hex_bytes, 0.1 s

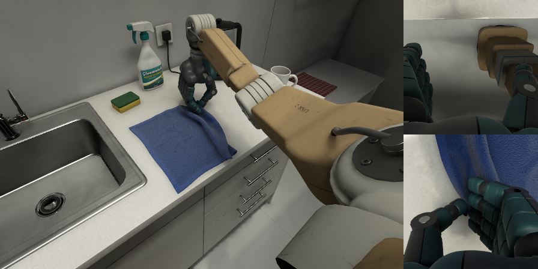R -18 487 696, -6 100 -3, -95 -7 -30, 0, tips 0 -20 180, 43 6 183, 14 6 183, -14 6 183, -43 6 183. L -426 396 -94, 0 100 0, 78 0 63, 156, tips 0 97 180, 43 -93 183, 14 -93 183, -14 -93 183, -43 -93 183. Camera 1433, 0 69 73, 100 0 0

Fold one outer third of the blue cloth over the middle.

81D89777782080177DFF08008148028008008008008008008008008008008008007FF8057FF800800800000800800800800800800800800800800800800800800800
